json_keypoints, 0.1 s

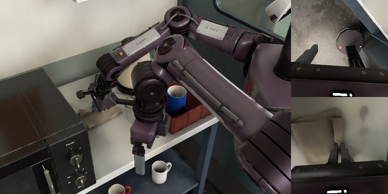R 666 -229 19, 37 -23 -90, 61 -67 42, 7. L 369 181 292, -1 0 -100, -13 -99 0, 110. Camera 288 661 866, 14 -76 -64, -98 -19 1
{"right": {"points": [622.2, -200.6, 127.0, 658.3, -219.6, 13.4, 674.7, -237.6, 24.8]}, "left": {"points": [370.1, 181.0, 411.8, 360.5, 116.7, 291.7, 378.1, 245.6, 291.8]}}

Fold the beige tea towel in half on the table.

{"right": {"points": [621.4, -200.3, 123.6, 657.4, -219.5, 10.1, 672.9, -236.4, 20.7]}, "left": {"points": [370.5, 180.9, 411.7, 360.9, 116.8, 291.6, 378.4, 245.6, 291.8]}}
